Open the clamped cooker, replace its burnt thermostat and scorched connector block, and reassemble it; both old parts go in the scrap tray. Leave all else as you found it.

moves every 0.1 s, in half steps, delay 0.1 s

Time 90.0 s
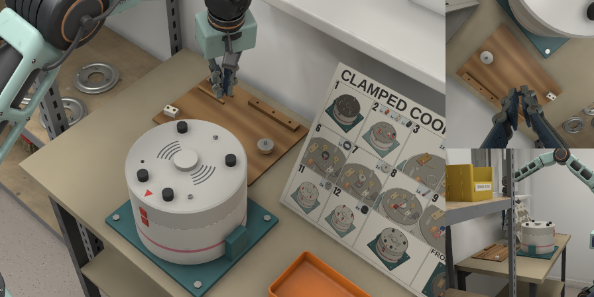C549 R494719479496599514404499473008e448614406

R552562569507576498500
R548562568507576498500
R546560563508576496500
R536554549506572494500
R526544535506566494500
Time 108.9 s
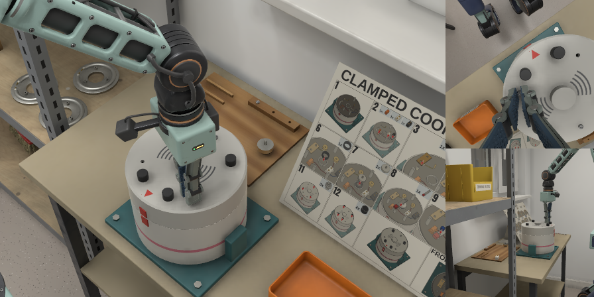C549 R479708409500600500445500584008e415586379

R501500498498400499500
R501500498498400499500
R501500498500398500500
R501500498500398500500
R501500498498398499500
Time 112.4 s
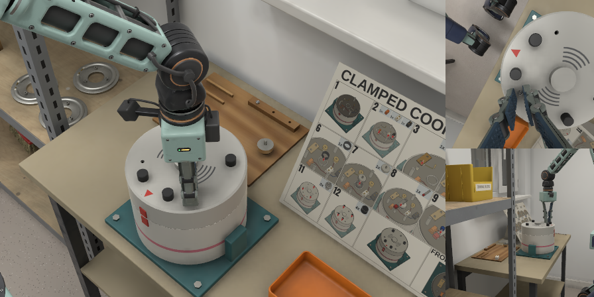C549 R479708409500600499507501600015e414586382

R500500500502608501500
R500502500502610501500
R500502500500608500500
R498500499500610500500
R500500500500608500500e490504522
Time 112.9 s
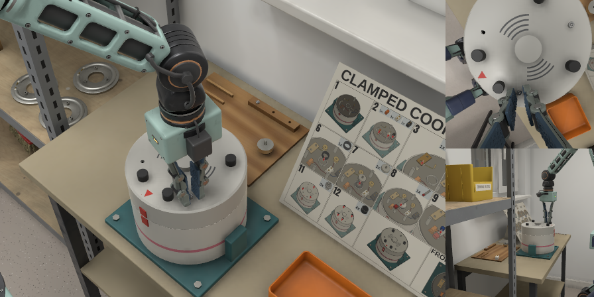C549 R479708408500600500589500545015e412587384

R500500500500608500500
R499502502500608500500
R500502500500610500500
R500502500500594500485
R498502499500516500500
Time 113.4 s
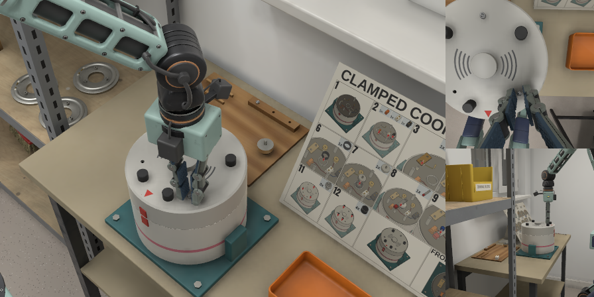C549 R479708409500600500584500446015e410588390

R498502499500436500500
R501500498500400500500
R501500498498392499500
R501500498498388499500
R501500498500390500500
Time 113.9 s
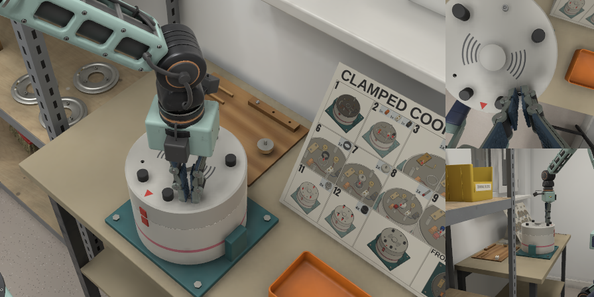C549 R479708409500600500599500490008e411587387

R501500498499394502500
R501500498499394502500
R501500498500392500500
R501500498500390500500
R501500498500390500500
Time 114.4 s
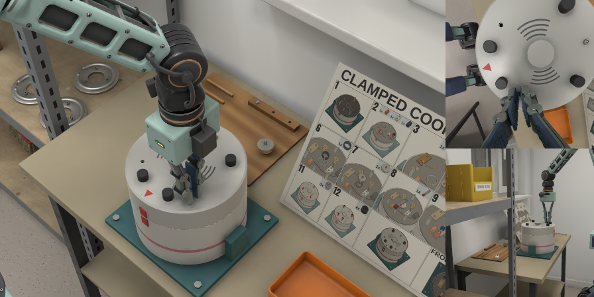C549 R479708409500600500559500580007e413586383

R501500498500394500500
R501500498498390499500
R501500498498392499500
R501500498500392500500
R501500498500392500500
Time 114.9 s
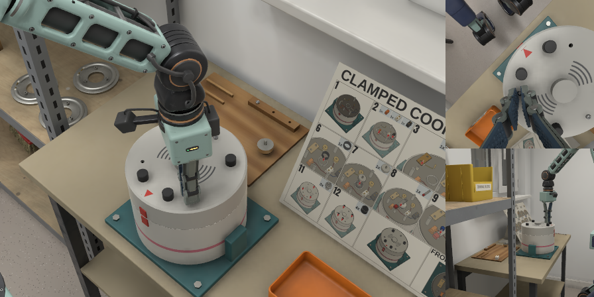C549 R479708409500600500461500592007e414586380

R501500498498392499500
R500500500498392499500
R500500500500390500500
R501500498500392500500
R501500498500392500500
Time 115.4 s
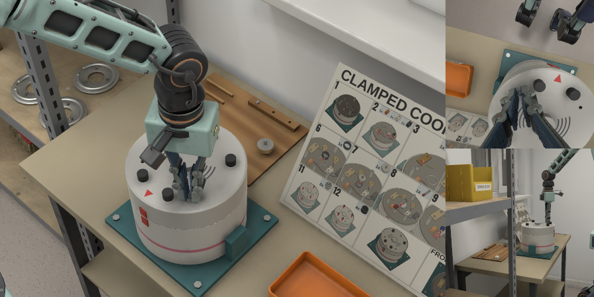C549 R479708409500600500401500513007e416586377

R500500500498392499500
R500500500498390499500
R500500500500392500500
R500500500500392500500
R500500500500390500500
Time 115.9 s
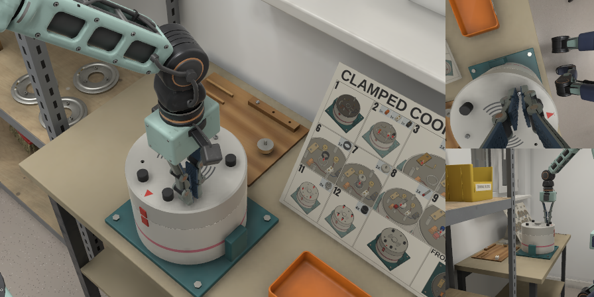C549 R479708409500600500438500422007e417586375

R500500500500394500500
R500500500500400500500
R500500500500438500500
R500500500500476500500
hold
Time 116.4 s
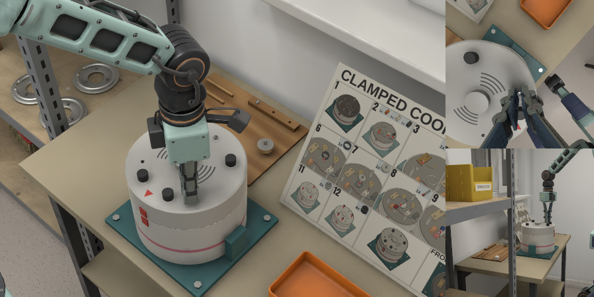C549 R479708409500600500522500402007e418586374

hold
R500500500500548500510e495500509
R500500500500594500507
R500500500500606500500
R501502498500606500500
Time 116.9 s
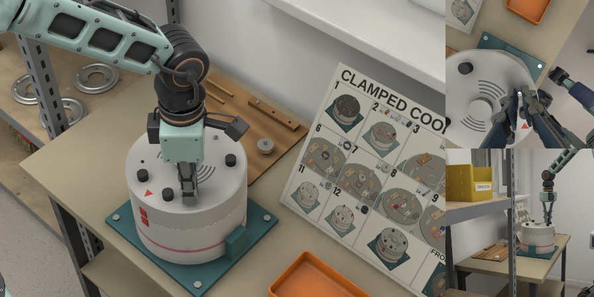C549 R479708409500600500488500401014e417586375

R500500500500610500500
R499500502500608500500
R500500500500610500500
R501500498500606500500
R500500500500606500500
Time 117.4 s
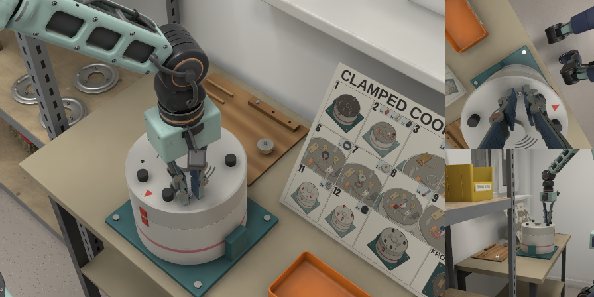C549 R479708409500600500409500459015e416586377

R499500502500608500500
R500500500500610500500
R501500498500608500500
R500500500500606500500
R499500502500610500500
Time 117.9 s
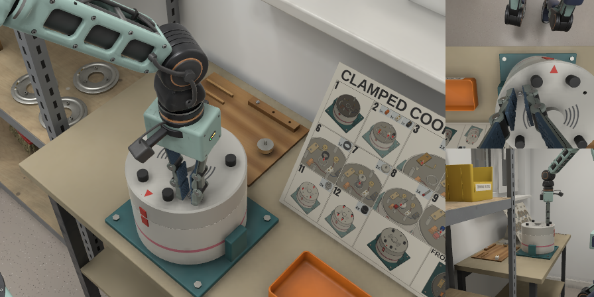C549 R479708408500600500417500556015e415586378

R500500500500610500500
R501500498500608500500e493502514
R500500500500606500500
R499500502501610498500
R500500500501608498500
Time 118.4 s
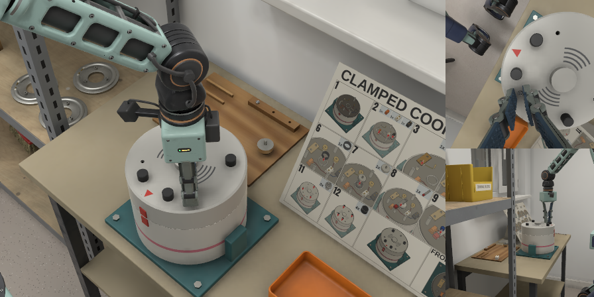C549 R479708409500600500506500600015e414586382

R500500500502608501500
R500500500502610501500
R500500500500608500500
R500500500500610500500
R500502500500606500500
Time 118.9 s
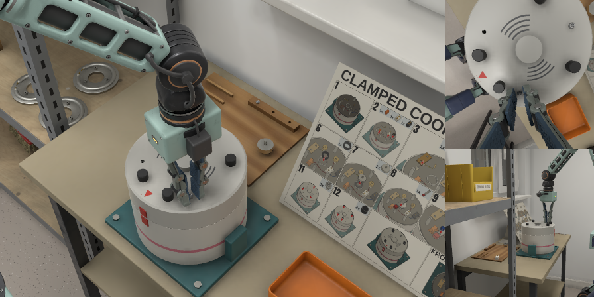C549 R479708409500600500589500546015e412587384

R500502500500608500500e490504522
R500500500500608500500
R500502500500608500500
R500502500500592500485
R500502500500518500500
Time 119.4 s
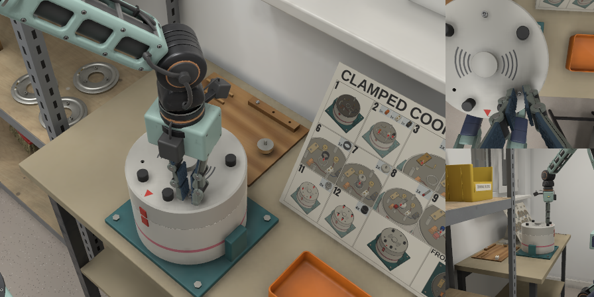C549 R479708408500600500586500449015e410588389

R498502499500436500500
R501500498500398500500
R501500498498388499500
R501500498500388500500
R501500498500394500500
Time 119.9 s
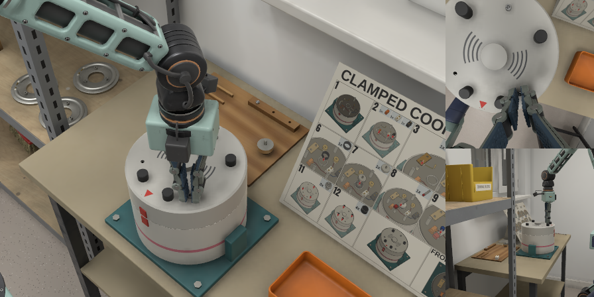C549 R479708409500600500600500494008e411587387

R501500498500394500500
R501500498500392500500
R501500498498392499500
R501500498498392499500
R501500498500390500500
